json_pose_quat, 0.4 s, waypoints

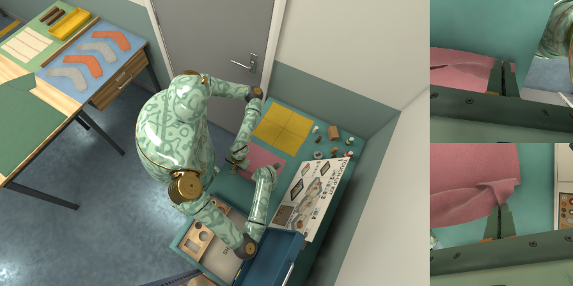R 388 -138 110, 6 11 -99, 83 -55 -1, 2. L 259 -54 110, -7 -10 -99, -83 56 0, 2. Base. Camera 216 -474 1288, -5 44 -90, 100 -1 -6
{"right": {"position": [0.388, -0.138, 0.110], "rotation": [0.034, -0.879, -0.472, -0.054], "gripper": 0.002}, "left": {"position": [0.259, -0.054, 0.110], "rotation": [0.053, 0.469, -0.881, 0.028], "gripper": 0.002}, "base": [0.000, 0.000, 0.000]}

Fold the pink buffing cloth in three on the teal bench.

{"right": {"position": [0.400, -0.138, 0.111], "rotation": [0.032, -0.880, -0.472, -0.051], "gripper": 0.000}, "left": {"position": [0.256, -0.044, 0.111], "rotation": [0.047, 0.469, -0.881, 0.026], "gripper": 0.000}}
